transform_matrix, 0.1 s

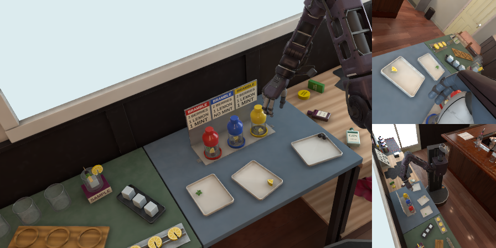R 185 -453 183, 0 0 -100, 93 36 0, 42, tips 12 12 105, 20 66 105, 5 66 105, -8 34 55, -18 33 50. Base. Camera 627 408 966, -11 -76 -64, -95 27 -14
matrix: -0.358 0.934 0.002 0.185 0.934 0.358 -0.004 -0.453 -0.004 0.000 -1.000 0.183; gripper: 0.042; thumb: 0.012 0.012 0.105; index: 0.020 0.066 0.105; middle: 0.005 0.066 0.105; ring: -0.008 0.034 0.055; little: -0.018 0.033 0.050
base: 0.000 0.000 0.000

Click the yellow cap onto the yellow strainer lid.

done
